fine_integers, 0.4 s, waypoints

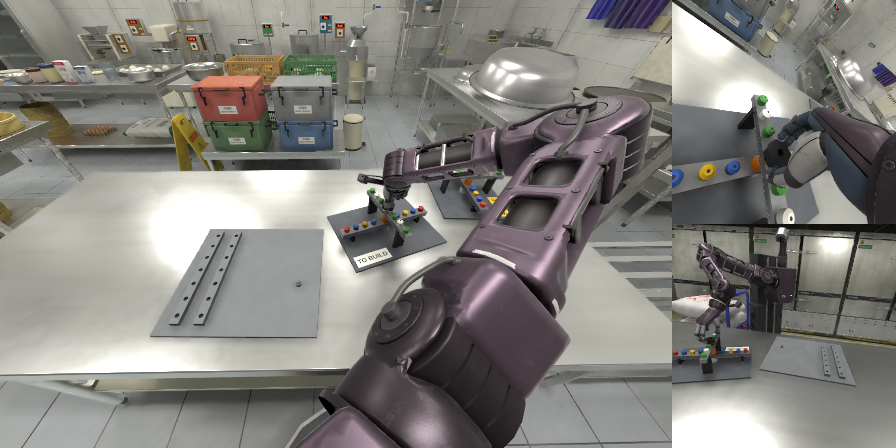R 297 -571 113, 1 -2 -100, 30 -95 2, 40, tips 12 13 104, 20 66 105, 5 66 105, -9 34 55, -18 32 49. Base. Head -52 44. Camera 100 -68 535, 44 -56 -70, -79 -61 0
29715,-57127,11313,30868,4797,111,3983,1214,1312,10433,1974,6559,10485,536,6551,10511,-872,3364,5520,-1833,3219,4934,0,0,0,-9091,7695

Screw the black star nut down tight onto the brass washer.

29609,-56949,13221,30835,5064,114,3972,1241,1358,10426,1958,6591,10464,500,6556,10506,-878,3368,5526,-1805,3307,5002,-5,2,-1,-9087,7695
